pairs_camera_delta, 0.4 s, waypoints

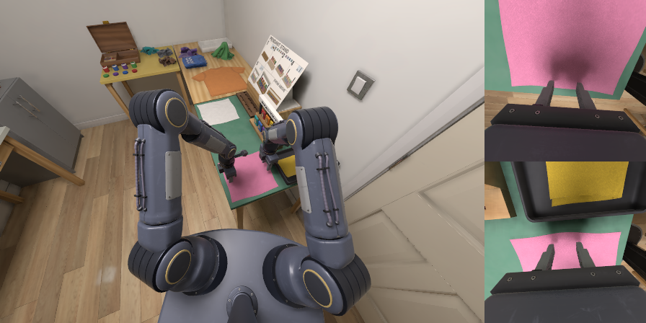R 129 17 865, 0 58 82, 37 76 -53, 43. L -67 76 824, 0 57 82, 37 76 -53, 44. Base. Head 5 55. Camera 758, 0 -57 -82

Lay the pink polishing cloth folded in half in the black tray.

R: position x=+1 y=+14 z=+21 rotation rx=+0.1 ry=-0.2 rz=+0.1 | L: position x=+0 y=+15 z=+20 | base forward=+0 left=+0 turn_left=+0.0 | head pan=+0.0 tilt=-0.1
